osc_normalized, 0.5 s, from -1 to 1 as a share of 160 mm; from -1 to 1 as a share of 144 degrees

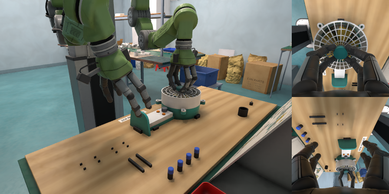R 465 -203 153, 0 34 -94, -100 -1 0, 115, tips 18 -65 147, 18 65 146, -18 65 147, -18 -65 147. L 428 86 118, 0 0 -100, 100 1 0, 22, tips 19 19 147, 18 -19 147, -18 -18 146, -18 18 147. Base. Camera 853 -475 351, -70 61 -37, 67 75 -2

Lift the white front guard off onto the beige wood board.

[0.000, 0.000, 0.000, 0.000, 0.000, 0.000, -0.81, 0.000, 0.000, 0.000, 0.000, 0.000, 0.000, 0.000, 0.000, 0.000, 0.000, 0.000, 0.000, 0.000, 0.001, 0.043, 0.000, 0.000, 0.000, 0.95, 0.000, -0.035, -0.014, 0.000, 0.049, -0.025, 0.000, 0.049, -0.022, 0.000, -0.051, -0.023, 0.000, 0.000, 0.000]
